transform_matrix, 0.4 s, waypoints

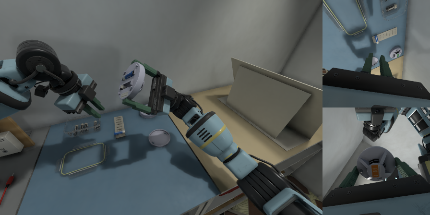R 513 74 320, -32 72 61, -81 12 -57, 99. L 560 219 186, 29 -23 -93, 93 -16 33, 21. Base. Camera 213 1 470, 79 0 -61, 0 -100 0
right matrix: 0.483 -0.815 -0.322 0.513 0.683 0.119 0.721 0.074 -0.549 -0.568 0.614 0.320; gripper: 0.099
left matrix: 0.223 0.929 0.294 0.560 0.960 -0.157 -0.232 0.219 -0.169 0.334 -0.927 0.186; gripper: 0.021
base: 0.000 0.000 0.000

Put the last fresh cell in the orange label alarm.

right matrix: 0.891 -0.321 -0.322 0.513 0.450 0.524 0.723 0.074 -0.063 -0.789 0.612 0.321; gripper: 0.089
left matrix: -0.030 0.983 0.184 0.583 0.993 0.051 -0.110 0.213 -0.117 0.179 -0.977 0.142
